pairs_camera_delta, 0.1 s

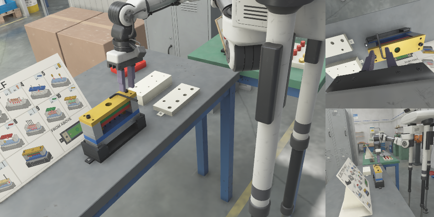R -114 -72 1040, 1 89 46, -61 37 -70, 30. Base. Camera 698, -10 -82 -56

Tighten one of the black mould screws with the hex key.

position x=+23 y=-3 z=+2 rotation rx=-13.1 ry=-4.9 rz=+8.7 | base forward=+0 left=+0 turn_left=+0.0
